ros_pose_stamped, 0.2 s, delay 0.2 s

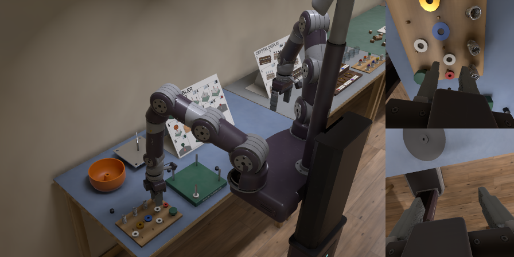R 283 -343 307, -1 0 -100, 0 -100 0, 94. L 408 300 75, 0 0 -100, 95 -30 0, 36. Base. Camera -487 1011 1219, 57 -59 -57, -71 -70 0
right_pose: {position: {x: 0.2827, y: -0.3428, z: 0.3065}, orientation: {x: -1.000, y: 0.000, z: 0.004, w: 0.002}}
right_gripper: {position: 0.0940}
left_pose: {position: {x: 0.4080, y: 0.3002, z: 0.0754}, orientation: {x: -0.807, y: -0.591, z: 0.000, w: 0.001}}
left_gripper: {position: 0.0356}
base: {forward: 0.0000, left: 0.0000, turn_left: 0.000}

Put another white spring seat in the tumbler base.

right_pose: {position: {x: 0.2827, y: -0.3429, z: 0.3065}, orientation: {x: -1.000, y: 0.000, z: 0.004, w: 0.002}}
left_pose: {position: {x: 0.4084, y: 0.2996, z: 0.0688}, orientation: {x: -0.807, y: -0.591, z: 0.000, w: 0.001}}
base: {forward: 0.0000, left: 0.0001, turn_left: 0.000}
